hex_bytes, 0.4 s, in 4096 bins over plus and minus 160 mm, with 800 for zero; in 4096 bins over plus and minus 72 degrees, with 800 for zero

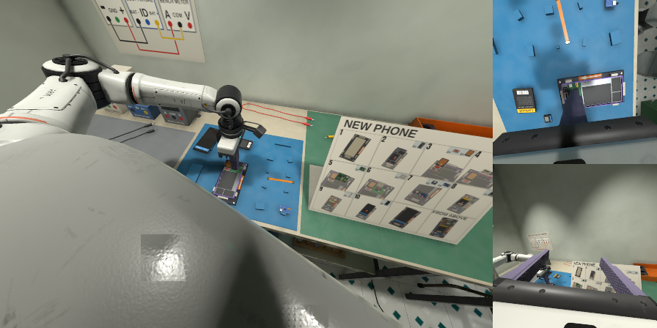R 369 55 -34, -20 7 98, 94 31 16, 128. L -41 487 353, 0 100 -1, -25 -1 -97, 0. Base. Head 35 53. Camera 524, 0 80 60, 100 0 0

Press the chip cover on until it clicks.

800800800800800800000803802878800800800FF1800800800800800
